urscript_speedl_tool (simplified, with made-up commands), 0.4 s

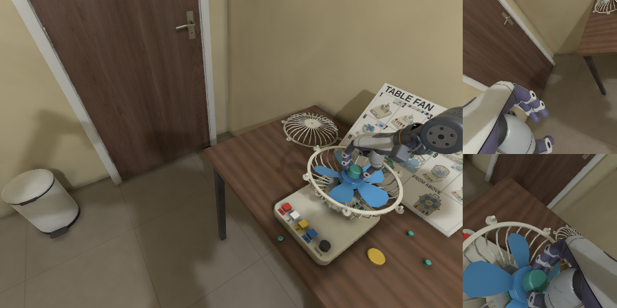R 328 444 404, 1 100 0, -50 1 87, 25, tips 15 26 124, 23 67 125, 7 66 125, -10 43 56, -22 42 51. L -403 209 223, 1 100 0, -18 0 -98, 26, tips 15 -26 124, 24 -67 126, 6 -67 125, -10 -40 66, -22 -39 59. Base. Head 10 44. Camera 635, 0 69 72, 100 0 0

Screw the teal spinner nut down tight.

right: speedl(in_tool([0.001, -0.001, 0.000, -0.01, -0.01, 1.53]), a=5)
right: rq_move(228)
right: set_thumb([0.000, 0.000, 0.000])
right: set_index([0.000, 0.000, 0.000])
right: set_middle([0.000, 0.000, 0.000])
right: set_ring([0.000, 0.000, 0.000])
right: set_little([0.000, 0.000, 0.000])
left: speedl(in_tool([0.000, 0.000, 0.000, 0.00, 0.00, 0.00]), a=5)
left: rq_move(183)
left: set_thumb([0.000, 0.000, 0.000])
left: set_index([0.000, 0.000, 0.000])
left: set_middle([0.000, 0.000, 0.000])
left: set_ring([0.000, 0.000, 0.000])
left: set_little([0.000, 0.000, 0.000])
set_base([0.000, 0.000, 0.000])
set_head([0.00, 0.00])
